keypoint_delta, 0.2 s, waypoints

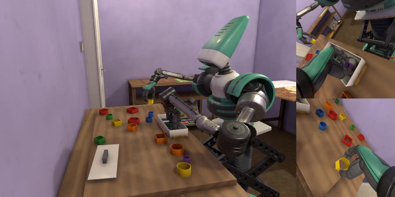R 0 381 1476, -1 100 -1, -76 -1 -65, 42, tips 15 16 124, 23 74 125, 6 73 125, -10 42 57, -21 40 52. L 130 406 979, 1 100 0, -33 0 -94, 24, tips 15 -26 124, 24 -64 126, 7 -64 125, -10 -43 56, -22 -42 51. Base. Camera 1282, -1 24 97, 100 3 0

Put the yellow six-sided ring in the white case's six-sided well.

R500481500489500491511501510t501512499i500495499m500494499r499501499l500500500 L500496500498501496501501504t500502500i500498500m500498500r500500500l501501500 B500500500
